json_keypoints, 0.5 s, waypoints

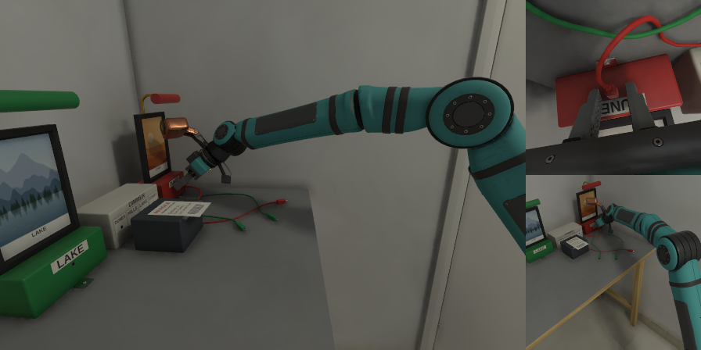R 1109 12 49, 71 28 -64, -37 93 0, 30. Camera 507 595 308, 45 -85 -28, -89 -46 -2
{"arm": {"points": [1023.6, -22.3, 126.0, 1118.3, -11.5, 48.9, 1099.8, 34.9, 49.0]}}

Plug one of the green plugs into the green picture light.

{"arm": {"points": [988.7, -39.3, 141.2, 1083.0, -18.0, 65.8, 1059.8, 26.2, 65.8]}}
